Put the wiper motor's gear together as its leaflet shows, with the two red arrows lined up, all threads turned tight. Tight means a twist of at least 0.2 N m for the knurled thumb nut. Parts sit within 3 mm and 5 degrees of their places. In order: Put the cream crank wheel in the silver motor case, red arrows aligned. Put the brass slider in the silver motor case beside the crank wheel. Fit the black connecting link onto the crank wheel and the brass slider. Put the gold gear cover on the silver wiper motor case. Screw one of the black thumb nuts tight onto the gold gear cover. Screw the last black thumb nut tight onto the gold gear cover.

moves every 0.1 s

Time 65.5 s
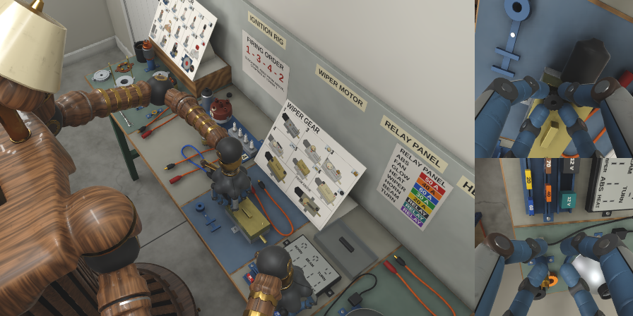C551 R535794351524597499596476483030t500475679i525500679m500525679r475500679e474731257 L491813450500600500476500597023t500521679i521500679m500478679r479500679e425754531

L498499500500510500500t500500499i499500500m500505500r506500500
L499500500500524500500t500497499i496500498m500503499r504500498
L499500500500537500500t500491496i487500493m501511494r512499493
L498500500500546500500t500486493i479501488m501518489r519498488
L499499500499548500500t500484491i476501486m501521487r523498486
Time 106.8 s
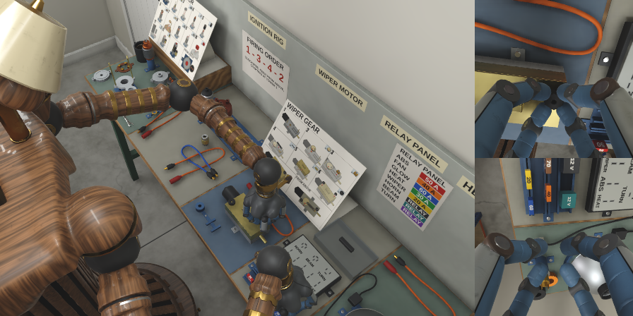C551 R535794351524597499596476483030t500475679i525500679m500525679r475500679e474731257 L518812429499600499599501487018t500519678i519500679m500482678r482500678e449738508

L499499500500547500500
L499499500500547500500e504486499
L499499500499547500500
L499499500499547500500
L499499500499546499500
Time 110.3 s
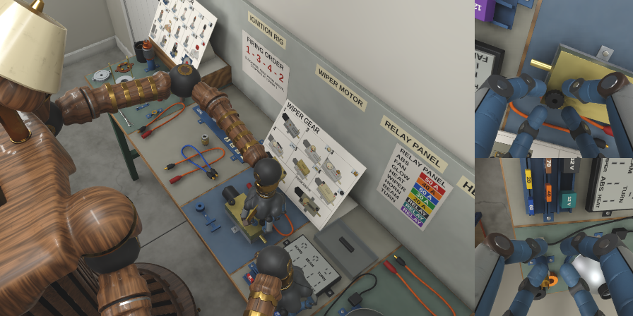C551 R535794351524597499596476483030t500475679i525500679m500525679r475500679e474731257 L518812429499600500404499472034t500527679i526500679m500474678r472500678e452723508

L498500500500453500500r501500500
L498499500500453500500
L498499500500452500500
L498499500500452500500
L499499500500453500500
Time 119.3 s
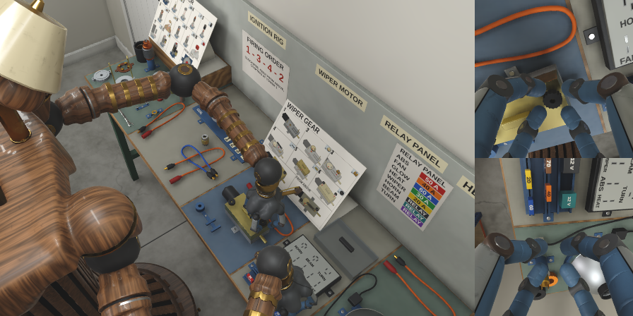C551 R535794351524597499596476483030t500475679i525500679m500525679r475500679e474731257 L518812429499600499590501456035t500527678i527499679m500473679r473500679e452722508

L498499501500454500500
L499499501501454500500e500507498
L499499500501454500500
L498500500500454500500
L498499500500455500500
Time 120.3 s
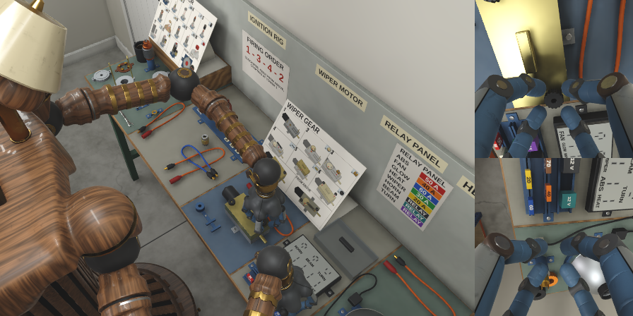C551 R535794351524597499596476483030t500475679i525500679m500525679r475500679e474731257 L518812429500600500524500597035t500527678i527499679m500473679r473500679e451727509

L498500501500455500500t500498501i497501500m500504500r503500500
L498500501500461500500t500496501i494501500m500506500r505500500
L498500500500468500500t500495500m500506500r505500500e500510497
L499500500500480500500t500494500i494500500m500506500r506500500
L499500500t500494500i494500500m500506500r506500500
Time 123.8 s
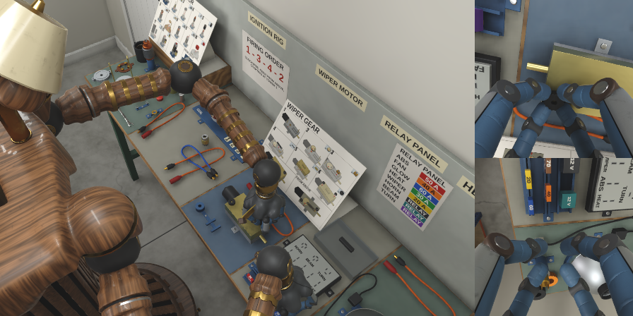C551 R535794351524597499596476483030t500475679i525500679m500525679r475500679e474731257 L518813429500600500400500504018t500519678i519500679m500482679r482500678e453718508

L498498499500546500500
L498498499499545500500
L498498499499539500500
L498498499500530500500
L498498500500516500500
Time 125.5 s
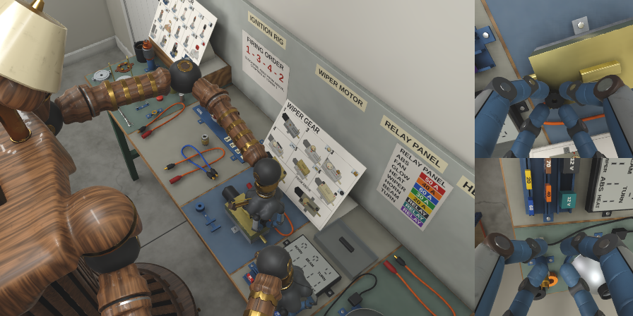C551 R535794351524597499596476483030t500475679i525500679m500525679r475500679e474731257 L517812429499600500408499539028t500525678i524500678m500477678r476500678e453718508

L499499500500455500500t500503500m500496500r496501500
L499499501500454500500t500499501i501500500m500499501r499500501
L499499501500454500500
L499499500501454500500
L499499500501454500500
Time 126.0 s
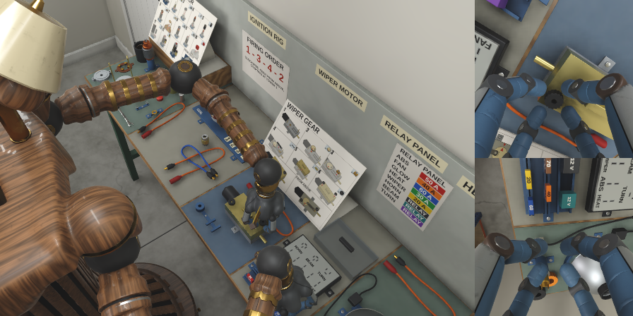C551 R535794351524597499596476483030t500475679i525500679m500525679r475500679e474731257 L518812429499600500408499461034t500527679i527500679m500473679r473500679e453718507

L498499500500454500500
L498499500500454500500e500507499
L499499500500455500500
L499500500500455500500
L499500500500454500500
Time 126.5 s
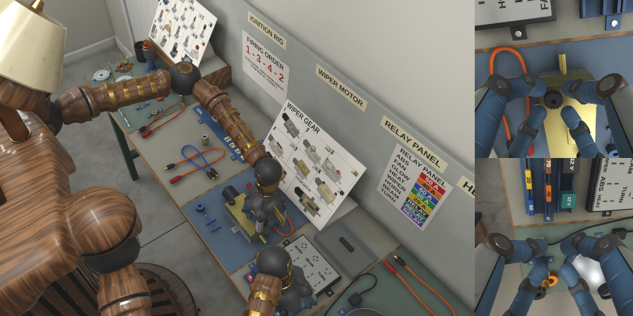C551 R535794351524597499596476483030t500475679i525500679m500525679r475500679e474731257 L518812429498600500480499402034t500526679i527500679m500473679r473500679e453720508

L498499500501454500500
L498499501501454500500
L499499500500455500500
L499499500500455500500
L498499501501454500500e500506499
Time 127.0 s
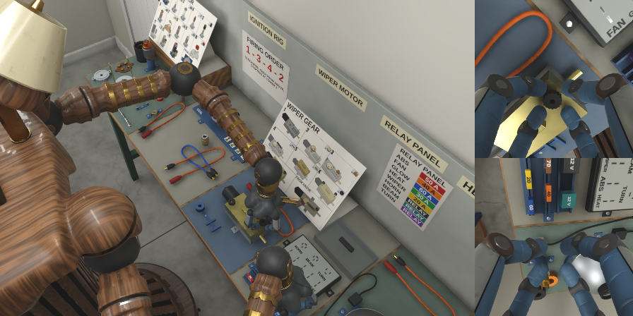C551 R535794351524597499596476483030t500475679i525500679m500525679r475500679e474731257 L518812429499600499564500423034t500526679i527500679m500473679r473500679e452721508

L498499501501454500500
L499499500500454500500
L499498500500454500500
L499499500501455500500
L499499500501455500500
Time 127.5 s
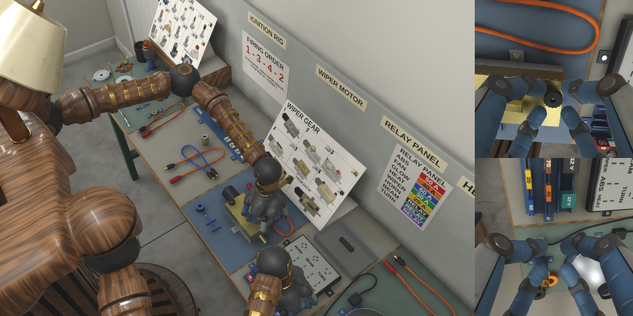C551 R535794351524597499596476483030t500475679i525500679m500525679r475500679e474731257 L518812429499600499600501501034t500526679i527500679m500473679r473500679e452723508

L498500500500454500500
L498500500500454500500
L498499501500454500500e501508497
L498499501501454500500
L498500500501455500500
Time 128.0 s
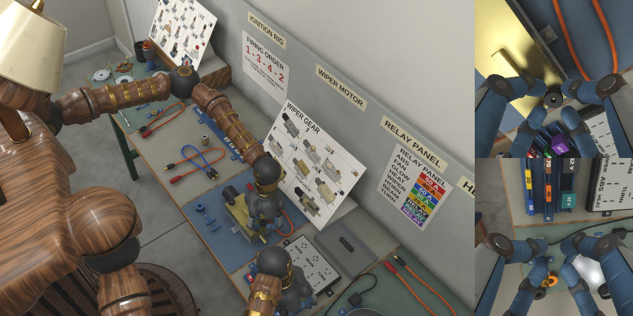C551 R535794351524597499596476483030t500475679i525500679m500525679r475500679e474731257 L518812429500600500562500578034t500526679i527500679m500473679r473500679e451725509

L498500499500455500500
L498500500500454500500
L499501501500455500500t500496500i497500500m500504500r503500500
L499501501500461500500t500495500i495500500m500505500r505500500
L498500501500469500500t500494500i495500500m500506500r505500500
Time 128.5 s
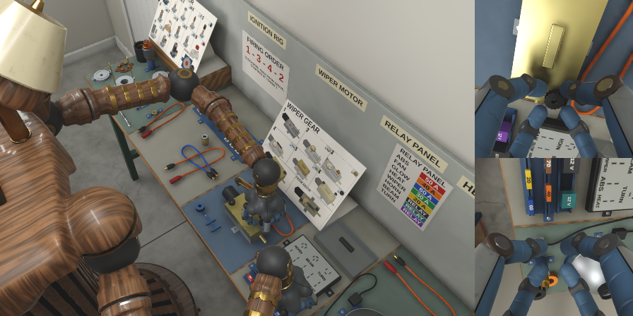C551 R535794351524597499596476483030t500475679i525500679m500525679r475500679e474731257 L518813429500600500490500599030t500524679i525500679m500475679r474500679e451728509

L498499500500481500500t500494500i495500500m500506500r505500500
L498499500500494500500t500499500i495500500m500506500r506500500
L499499499500509500500i497500500m500501499r506500500
L499500500500522500500t500494497i494500497m500507496r506500497
L498500500500535500500t500487494i486500492m500515492r513500492
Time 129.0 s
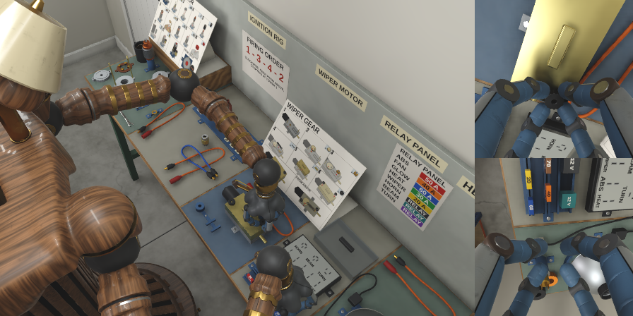C551 R535794351524597499596476483030t500475679i525500679m500525679r475500679e474731257 L518813429500600500482500598021t500521680i521500680m500480679r480501680e451728509

L499499500500544500500t500482491i479501487m500521488r520499487
L499499500500546500500i479502487m501522487r521499486
L499498500499546499500t500484491r521498487
L499498499499547499500i480503488
L499498499499547500500m502521488r520498488e501500498
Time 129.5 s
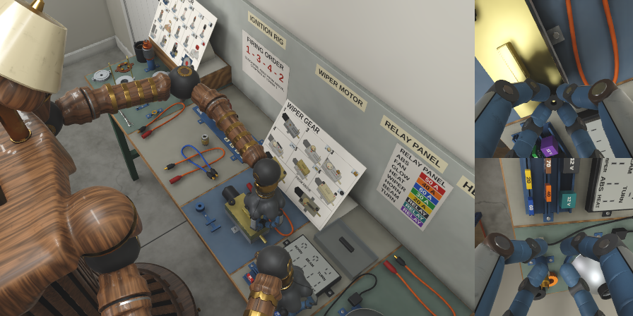C551 R535794351524597499596476483030t500475679i525500679m500525679r475500679e474731257 L518813429500600499564501577018t500518679i519499678m499481678r481501678e451725509

L499498499500547500500
L499498499500547499500
L499498499499547499500
L499498499499547499500i480504488r520498488
L499498499499547500500
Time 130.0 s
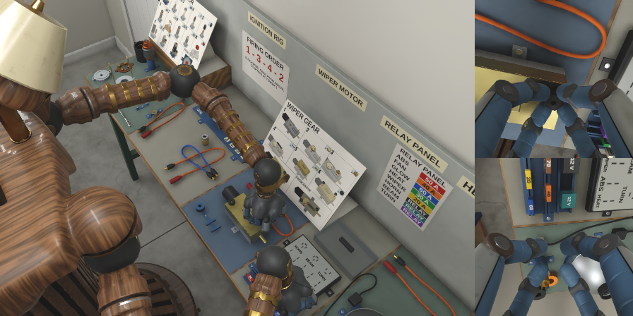C551 R535794351524597499596476483030t500475679i525500679m500525679r475500679e474731257 L518813429499600499600501496018t500518679i519499678m500481679r481500678e452723508

L499498499499547500500
L499498499499546499500
L499498499500546499500
L499498499500547499500i480505488m502522487
L499498499499547500500
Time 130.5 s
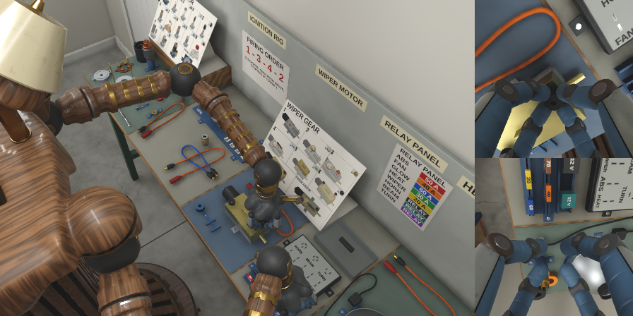C551 R535794351524597499596476483030t500475679i525500679m500525679r475500679e474731257 L518813429499600500559501419018t500518679i519499678m500481679r481500678e453721508

L498498499499547500500
L498498499499547500500
L498498499499547500500
L498498499499547499500
L498498499499547499500
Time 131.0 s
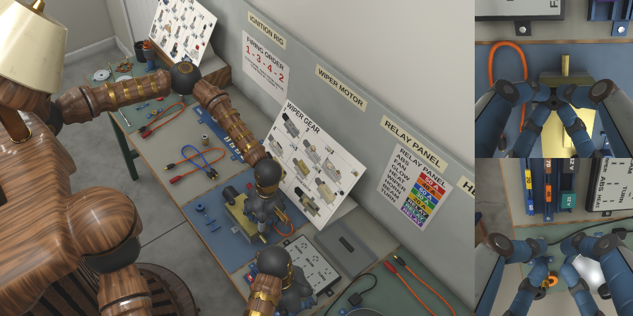C551 R535794351524597499596476483030t500475679i525500679m500525679r475500679e474731257 L518813429499600500473500404018t500518679i519499678m500481679r481500678e453719508

L498498499500547500500e502503496
L498498499500546500500i480506488m503521487r521497487
L498498499499546500500
L498498499499547500500
L498498499500547500500
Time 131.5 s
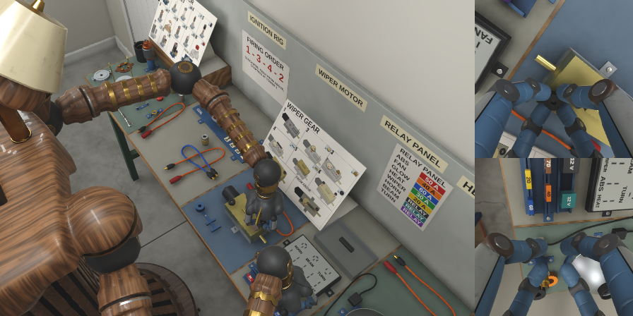C551 R535794351524597499596476483030t500475679i525500679m500525679r475500679e474731257 L518813429499600500412499453018t500518679i519500678m500481678r481499678e453719508

L498498499500547500500
L499498499500547500500
L499498499499547500500
L498498500499545499500
L498498500500538499500
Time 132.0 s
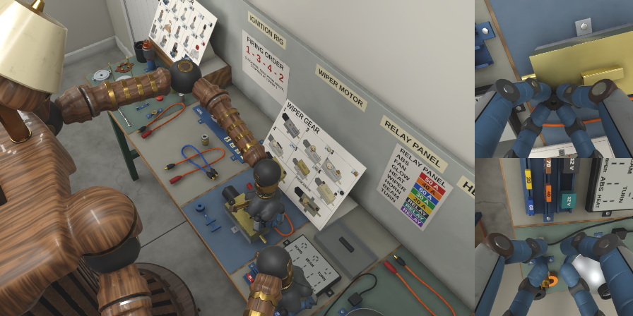C551 R535794351524597499596476483030t500475679i525500679m500525679r475500679e474731257 L518813429500600500412500548018t500518679i519500678m501481678r481499678e453718508

L498498499500528500500
L499498499500514500500
Li480504488m502521488r521499487
hold
hold
L498498499500502500500t500490495i487503493m501514493r514499493
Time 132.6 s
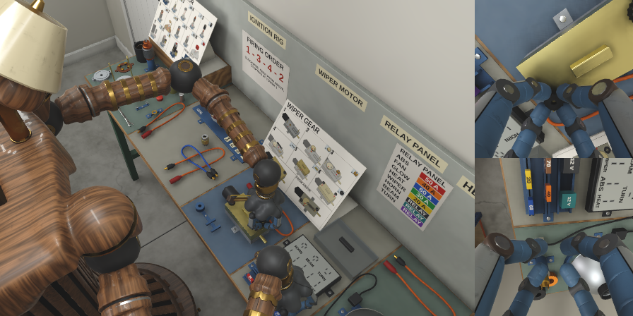C551 R535794351524597499596476483030t500475679i525500679m500525679r475500679e474731257 L518813429499600500428499569018t500518679i519501678m501481678r481500678e453717507

L498497499t500498499i497501499m500503499r503500499
L498496499499499499500t500501500i501500500m500499500r499500500
L498496500499494499500t500499499i500500499m501500499r501499499
L498496500500485500500t500499499i500500499m501500499r501499499
L499497500500476500500t500500499i501500499m500499499r500500499
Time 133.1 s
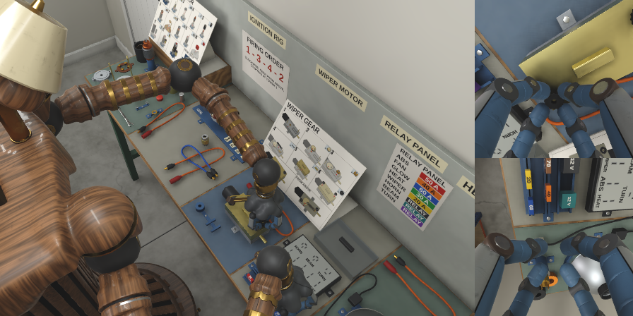C551 R535794351524597499596476483030t500475679i525500679m500525679r475500679e474731257 L517813429500600500422500562022t500521680i521501678m501479679r479499679e453717508

L499498499500466500500t500506499i506500500m500495500r495501499
L498499500500458500500t500507499i508500500m499493500r494501499
L498499500500454500500i505499501m499495501r493501500e501505498
L499499501500454500500t500501500r498500500
L499499501500454501500
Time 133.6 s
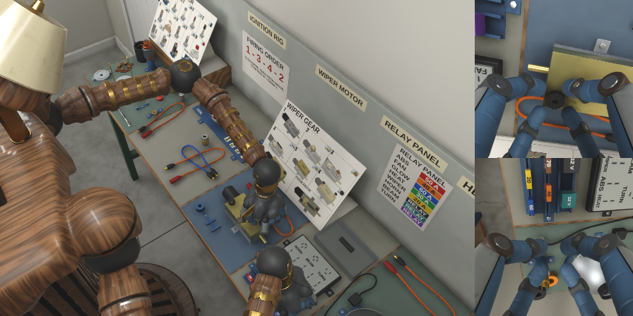C551 R535794351524597499596476483030t500475679i525500679m500525679r475500679e474731257 L518812429500600500401500489035t500528679i527500679m500473679r472500678e453718508

L498499501501454501500r501500500
L498500500501454500500
L499499500500454500500
L499499500500454500500e500506499
L499499501500454500500
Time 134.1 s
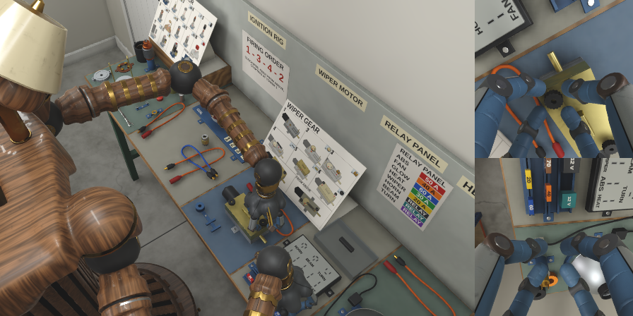C551 R535794351524597499596476483030t500475679i525500679m500525679r475500679e475731257 L518812429499600500439499421035t500527679i527500679m500473679r473500678e453719507

L499499500500454500500
L499499500501454500500
L498499500501454500500
L498499500500454500500
L499499500500454500500
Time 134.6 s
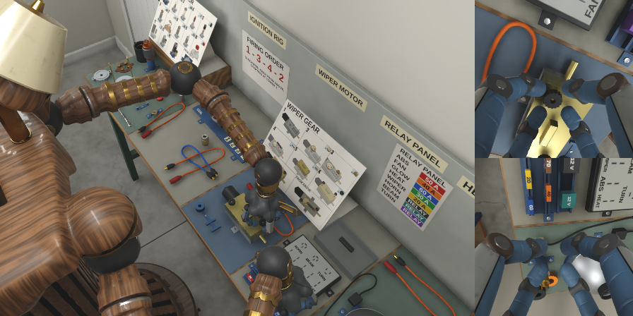C551 R535794351524597499596476483030t500475679i525500679m500525679r475500679e474731257 L518812429498600499532500405035t500527679i527500679m500473679r473500678e453720508

L499499500501454500500e500507498
L499499500501454500500
L498500501500455500500
L498499501500455500500
L498499500501454500500
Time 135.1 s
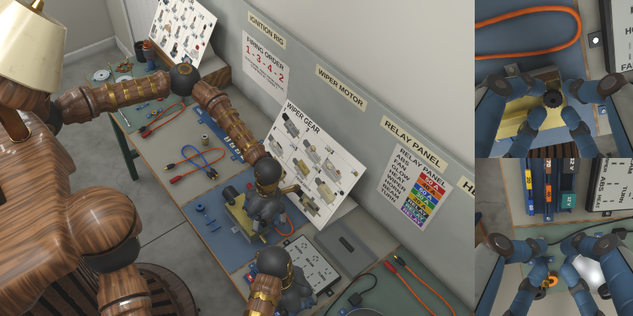C551 R535794351524597499596476483030t500475679i525500679m500525679r475500679e474731257 L518812429499600499594501465035t500527679i527500679m500473679r473500678e452722508

L499499500501454500500
L499499500500454500500
L499499500500454500500
L498500500501454500500
L498500500501454500500
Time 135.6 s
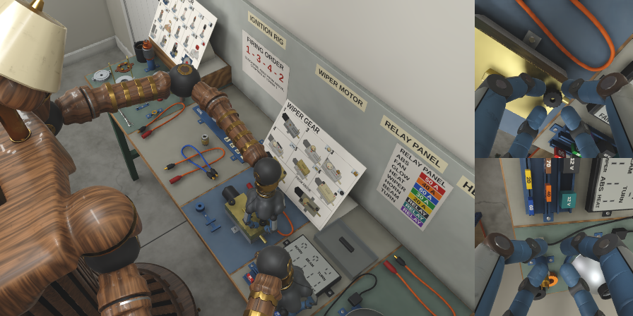C551 R535794351524597499596476483030t500475679i525500679m500525679r475500679e474730257 L518812429500600499586501551035t500527679i527500679m500473679r473500678e452723508

L498500500500454500500
L498500501500454500500
L498500501500458500500t500496500i495500500m500505500r504500500
L499500501500464500500e501508497
L499500500500473500500t500495500i495500500m500506500r504500500
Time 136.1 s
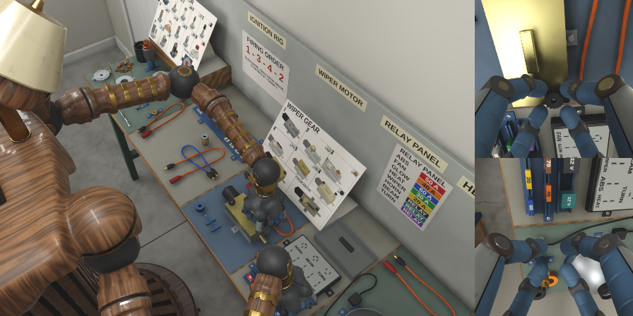C551 R535794351524597499596476483030t500475679i525500679m500525679r475500679e474731257 L518813429500600499521500598028t500524679i524500679m500476679r475500679e451726509

L498499500500485500500t500495500i495500500m500506500r504500500
L498499500500500500500t500495500i495500500m500506500r504500500
L498500500500514500500t500501500i494500500m500506499r505500500
L499500500500527500500t500501499i499500499m500501499r505500500
L499500500500539500500t500494497i492501495m501509495r506500496
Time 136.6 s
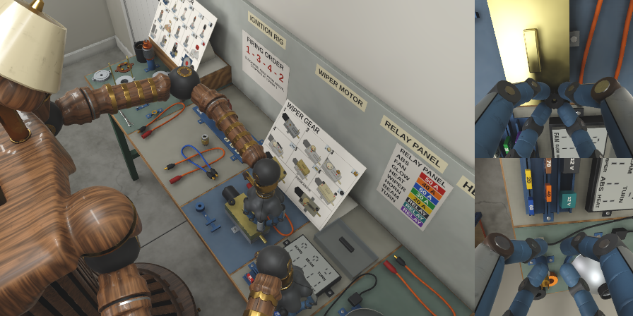C551 R535794351524597499596476483030t500475679i525500679m500525679r475500679e474731257 L518813429500600500529501596021t500522679i520499680m499481680r480500679e451726509

L499500500500545500500t500482491i476501486m501524486r521499487
L499500501500547499500t500473484i462501474m501537474r534499475
L499499500499547499500t500471481i459501469m501541469r538499472
L499499500499547500500r537500472
L499499500500547500500
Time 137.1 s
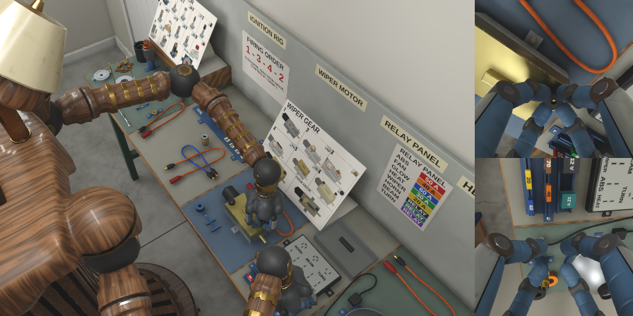C551 R535794351524597499596476483030t500475679i525500679m500525679r475500679e474731257 L518813429499600499589501545016t500518678i518499678m499482679r482500678e452723508

L499499499500547499500m502541469
L499499499499547499500
L499498499499547499500
L499498499499547499500
L499499499499547500500e501502498
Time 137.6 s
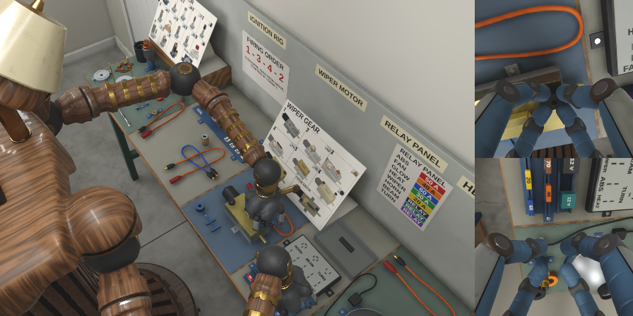C551 R535794351524597499596476483030t500475679i525500679m500525679r475500679e474731257 L518813429499600500590501457016t500518678i518499678m499482679r482500677e452721508

L499498499499547500500
L499498499499547499500
L499499499499547499500
L499498499500547500500
L499498498500547500500
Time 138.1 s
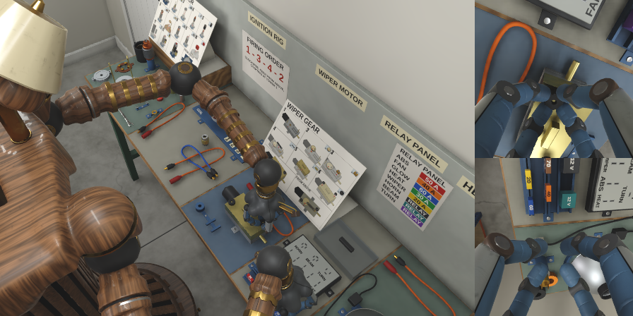C551 R535794351524597499596476483030t500475679i525500679m500525679r475500679e474731257 L518813429499600500513500401016t500518678i518499678m499482679r482500678e453720507

L499499498499547500500
L498498499499543500500i460503470m503541469r537499472
L498498499499538500500
L498498499499531500500
L498498499499525500500
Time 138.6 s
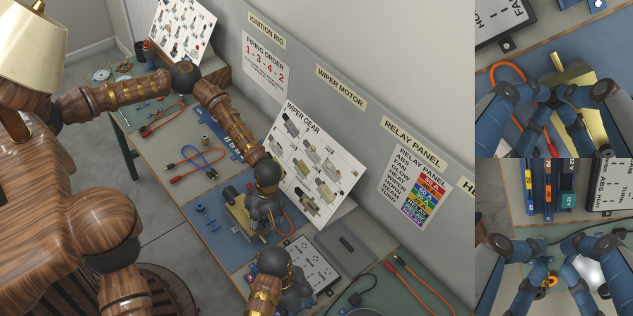C551 R535794351524597499596476483030t500475679i525500679m500525679r475500679e474731257 L518813429499600500441500420016t500518678i518498678m498482679r482500678e453719507

L498498499499523500500
L498498499500523500500i461505470m505541469r538498471
L498498499500523500500
L498498499500522500500
L498498499499514500500r538496471
